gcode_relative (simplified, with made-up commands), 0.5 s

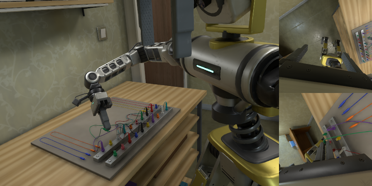R 356 -272 914, -9 70 -71, 22 -68 -70, 6. L 295 173 1268, 0 0 -100, 0 -100 0, 110. Base. Camera 411 460 1312, -24 -90 -36, -95 29 -10

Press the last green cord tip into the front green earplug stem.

T1 G91 G1 X-5.3 Y41.1 Z-5.8 A-6.8 B-36.8 C34.8 S0.0
